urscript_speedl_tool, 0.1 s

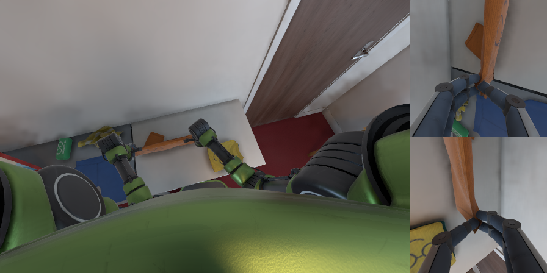R -44 859 351, -15 82 55, -21 -57 80, 0, tips 0 -6 144, 12 4 146, -12 5 146. L -412 858 255, -12 88 46, 23 47 -85, 0, tips 0 6 144, 12 -6 146, -12 -4 146. Base. Camera 1045, 0 93 37, 100 0 0

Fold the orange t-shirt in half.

speedl(in_tool([-0.002, -0.093, 0.014, 0.07, 0.00, 0.01]), a=5) # right
rq_move(255) # right
set_thumb([0.000, 0.000, 0.000]) # right
set_index([0.000, 0.000, 0.000]) # right
set_middle([0.000, 0.000, 0.000]) # right
speedl(in_tool([-0.001, 0.095, 0.024, -0.14, 0.00, 0.00]), a=5) # left
rq_move(255) # left
set_thumb([0.000, 0.000, 0.000]) # left
set_index([0.000, 0.000, 0.000]) # left
set_middle([0.000, 0.000, 0.000]) # left
set_base([0.000, 0.000, 0.00])
